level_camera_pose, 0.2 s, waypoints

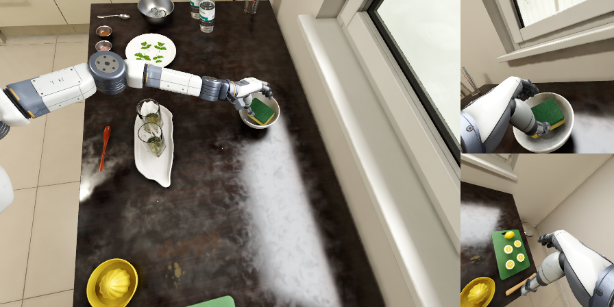R -166 402 -145, 0 100 0, 83 0 -56, 96, tips 15 -12 123, 21 106 124, 4 106 125, -13 107 122, -28 104 102. L 177 680 501, 52 85 -6, -66 35 -67, 70, tips 15 -4 124, 21 -89 125, 4 -89 126, -13 -90 122, -27 -92 108. Camera 774, 9 91 41, 99 -10 0
R459600214500600500583500444096t500500500i500500500m500500500r500500500l500500500 L544670375552585494434535433070t500500500i500500500m500500500r500500500l500500500

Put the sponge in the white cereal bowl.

L540659373552585494434535433070i500501500
